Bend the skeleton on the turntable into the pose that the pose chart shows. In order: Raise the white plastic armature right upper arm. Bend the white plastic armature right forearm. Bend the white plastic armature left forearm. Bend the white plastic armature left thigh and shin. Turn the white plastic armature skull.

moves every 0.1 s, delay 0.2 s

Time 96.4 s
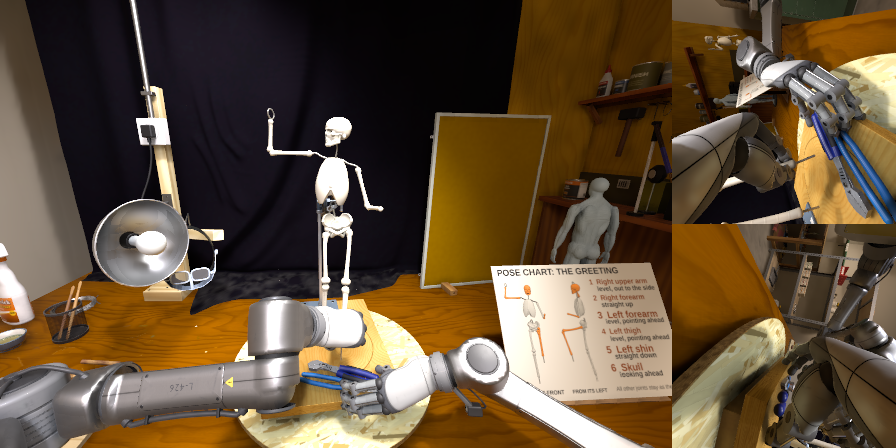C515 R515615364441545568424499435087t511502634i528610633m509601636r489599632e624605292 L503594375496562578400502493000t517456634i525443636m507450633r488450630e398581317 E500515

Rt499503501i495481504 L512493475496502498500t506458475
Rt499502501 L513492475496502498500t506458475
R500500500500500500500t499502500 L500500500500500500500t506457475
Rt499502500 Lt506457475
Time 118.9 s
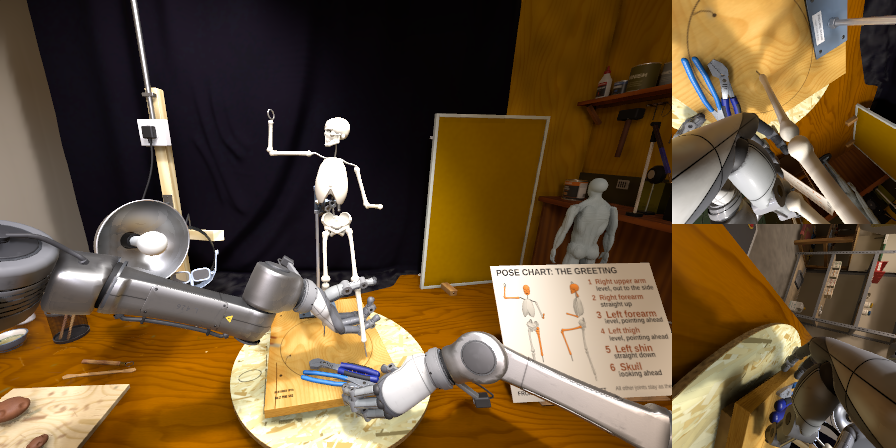C515 R518615364455552572424520438080t511503633i524599635m495602635r483599632e628590298 L519577385594486530489401490043t511495635i525417636m505453624r495410632e401531318 E500515

R503517501m528492501
Ri501499500m527491501 Lr493515500
Rm527489501 L504506494472500493500
Rm527488501 L504505492470500493500m500502499r493514501
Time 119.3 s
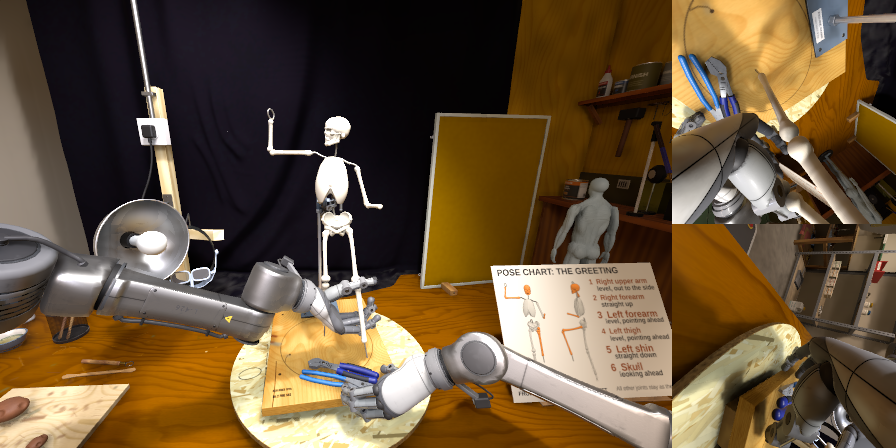C515 R518615363455552572424520438082t511503633i525600635m493604635r482599632e628590298 L519576384595485528487401490044t511495635i525417636m505453623r495411631e401532318 E500515

R503517501i500499500m527487501 L505504490469500493500
Ri500499501m527486501 L505504490469500493500t504475500e517478501
Rm527485501 L505504491469500494500e518476501
Ri499499501m526484501r502501500 L505504492470499495500
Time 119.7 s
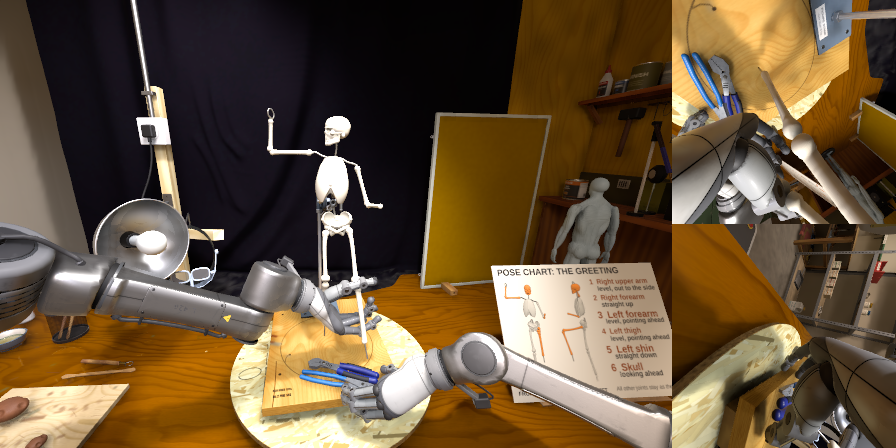C515 R518615363455552572424520438082t511503633i525599635m493604635r482599632e628590297 L520576382595485526486401493043t511495635i525417636m505455622r496410631e401531317 E500515

Rm526483500 L503504495471499497500
Ri499499500m526484500 L500507502473499500500m500498501
R503518503i500500499m525486500 L500507503475500499500t504477500
R503518503 L498509504477500498500
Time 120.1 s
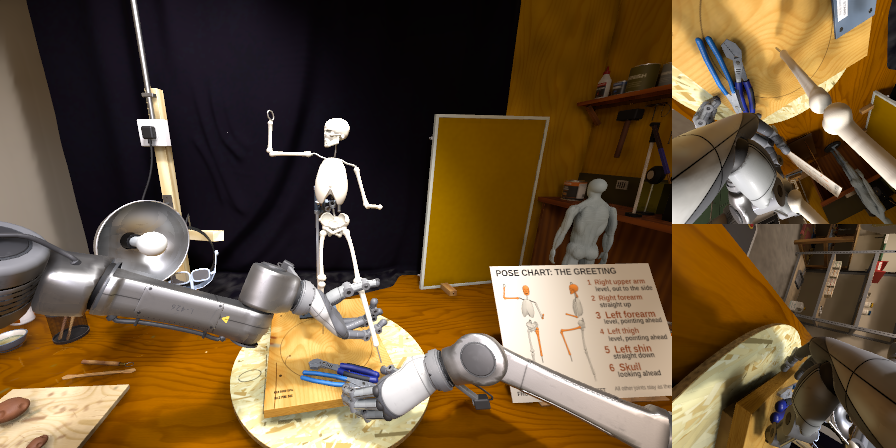C515 R518615364455552573424521438079t511503633i525598636m494600635r482596632e627590298 L521574378595483526482402502041t511493635i525417636m505455622r495409632e400530318 E500515

R502519503
Ri500501500 L496511510r493514500
Rm524496502 Lm500501499
Rm524499502 L497512514m500502498
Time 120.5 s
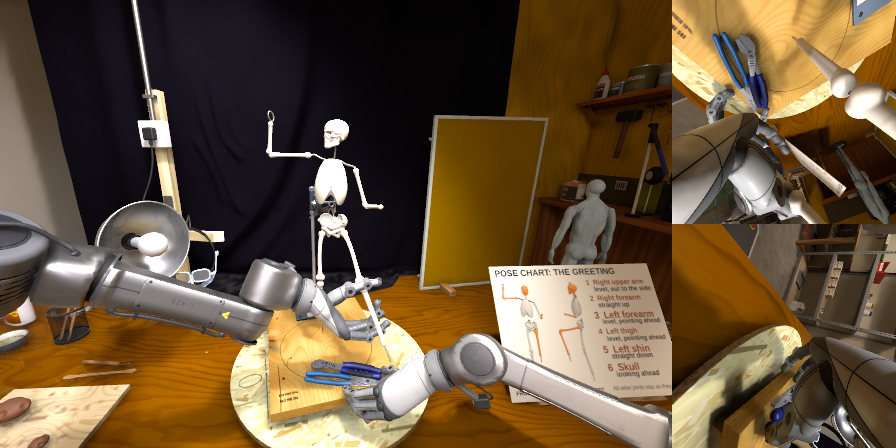C515 R518616364455552573424521438075t511503633i525598635m496591634r482598632e627590299 L522573376595484527480402510043t511494635i525417636m505453624r495410632e401527318 E500515

Rm524500502
Rm525502503r501501499 L497513516484500501500
Rm525503503 L497514517485500501500m500501500
Rm526505503 L498514520487499501500
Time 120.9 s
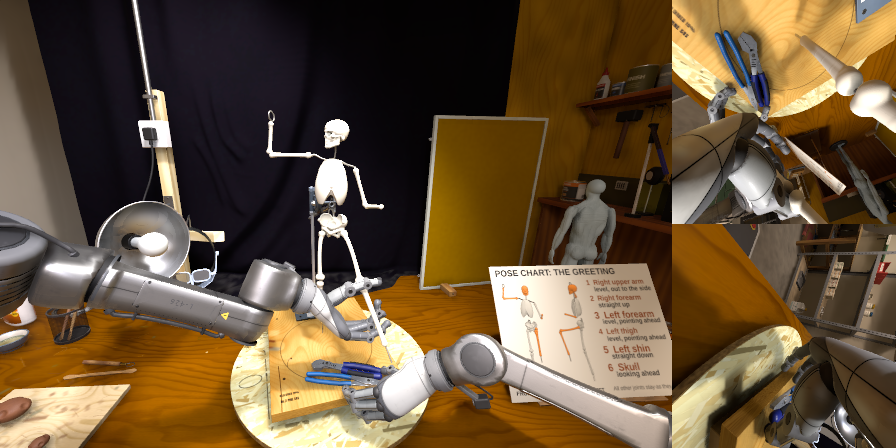C515 R518616364455552573425522438075t511504634i525599635m496590634r482598632e627590299 L522573375595483527480403511043t511494635i525417636m505453623r495409633e400527318 E500515

Rm526507503 L499515522489499502500
Rm525511503 L498515523490500502500m500502498
Rm524517502r501500500 L498515522491500501500
Rm522523503r503500500 L499514521492501500500m500503497r494513500
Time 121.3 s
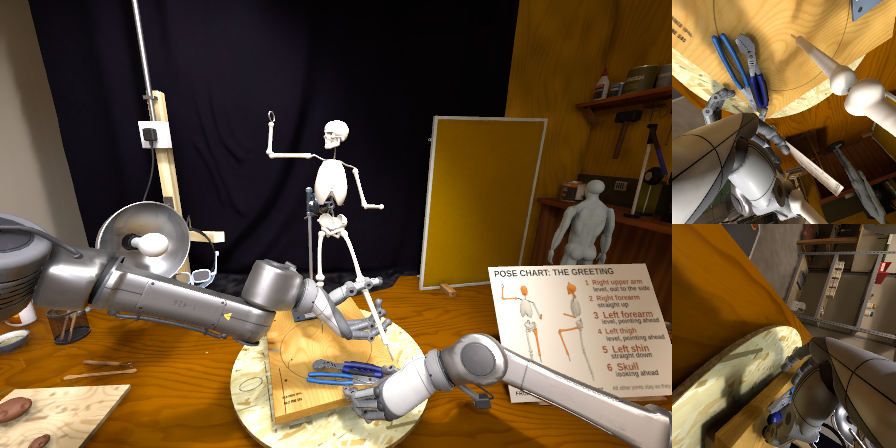C514 R518615365456552573424522438072t511503633i525599635m499584634r483599631e627590300 L522573378594483529480402508043t511494635i525417636m505453624r495410633e401529319 E500515

Rm520527503r503500500 L499513519493502499500m500503497
R499521502m520534502r503500500 L498512518493503499500
Rm520538501 L497513519494503499500
R498520502m521541500r501500500 L496513519494503499500
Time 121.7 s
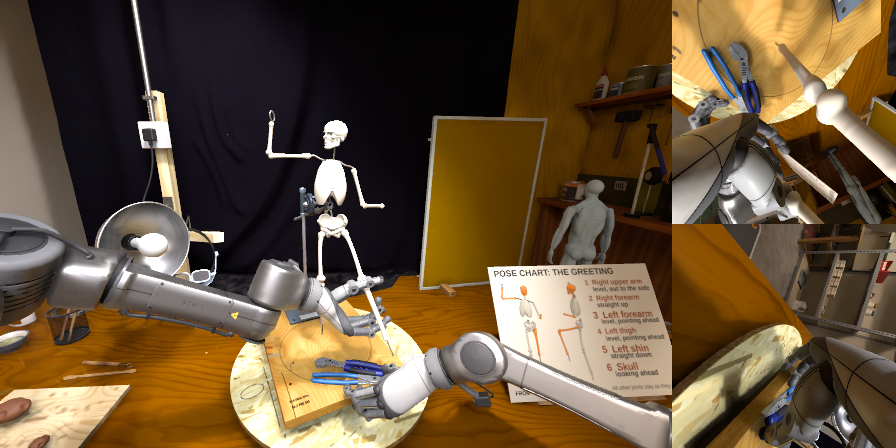C515 R518615365456552574424523439069t511503633i525599635m504578633r486599631e627590300 L523575382594485531484401502043t511494635i525417636m505454622r494412633e403530321 E500515

Rm521541499r501500500 L494513518494504499500
Rm522543497 L493512517493504500500
R499521501m522542496 L492512516493504500500m500498502
R499521501m522541496r501500500 L493511514493504499500m500496504
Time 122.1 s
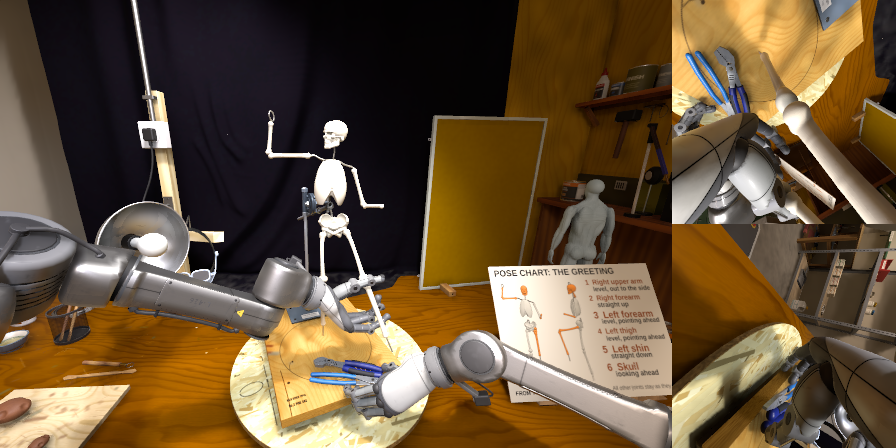C515 R518614365457552574424522439072t511503633i525599635m504585633r487599631e627589300 L524576386595487529487401496043t511495635i525417636m505455621r493412633e405529321 E500515

R498520500m522538495 L492511514m501495505r495513500
Lm501496505
Rm524532495 L492510511490504497500m501499501
Rm525528496 Lm500502498
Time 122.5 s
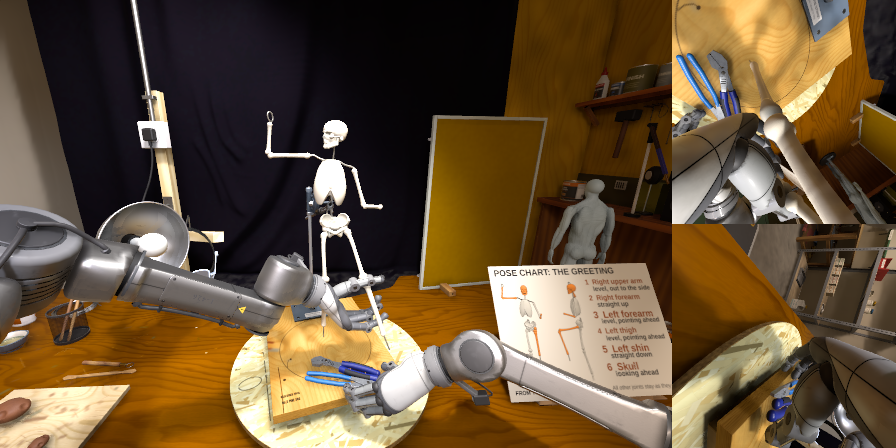C515 R518614366457552574423522440078t511503633i525599635m501597633r488600631e626589300 L523576387595489528491401493045t511495635i525417636m506452625r493412633e407528322 E500515

Ri500498500m526524496 Lm499503496r494514500
Rm527521497
Ri500497501m528518498
Ri500496501m528516499r502501500 Lm500507492
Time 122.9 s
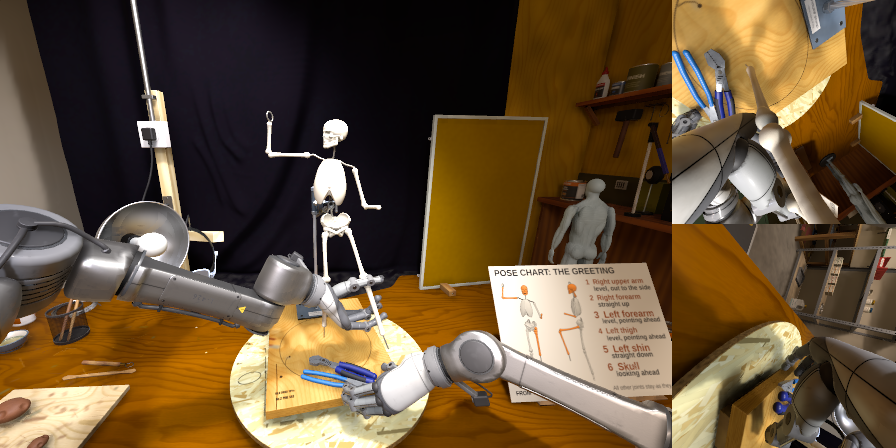C515 R518615366457552574423521440084t511503633i525601635m496606633r486599631e626590300 L523577388595490528492401492044t511495635i525417636m506452624r494412634e407528321 E500515

Rm528515499 Lm500512488
R499518499m527513499r502501500 L493508509
Ri500496500m528511499
Rm528509500r502501500 Lr494514500
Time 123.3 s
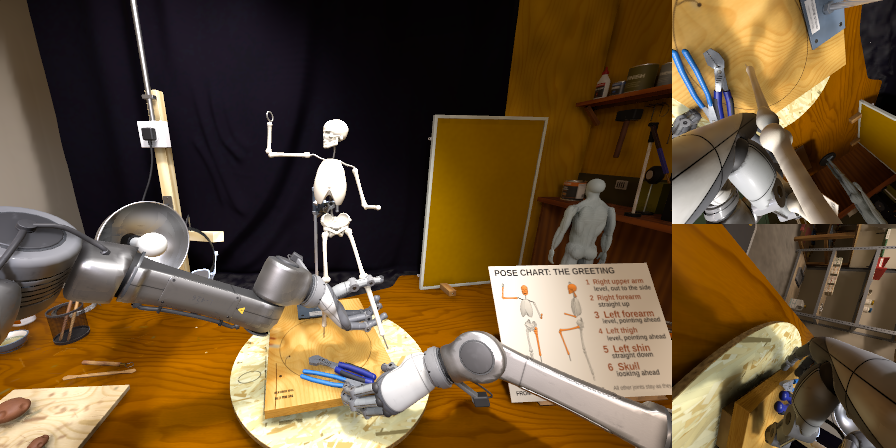C515 R518615365456552573423520440084t511503633i525600636m495607634r485598631e627590299 L523577387596489527491401491044t511496635i525417636m505454621r494412634e407528321 E500515

Ri499496500m528507500
Rm528506501
Rm527504501
R499518500m527503501
Rm527502501
Rm526501501
Rm526499501
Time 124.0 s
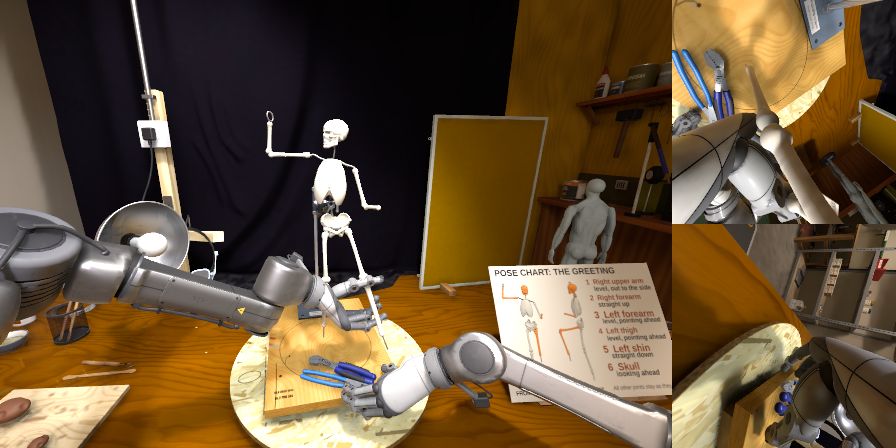C515 R518615365456552573423520439082t511503633i525597635m494605635r485596632e627590299 L523577387596489527491401491044t511496635i525417636m505454621r494412634e407528321 E500515

Ri500499500m526498501
Rm526497501
Ri500501500m525497502 L492508508488503498500
Rm525496502 L490508507487503499500
Ri500502500m524495502 L489509505486504500500
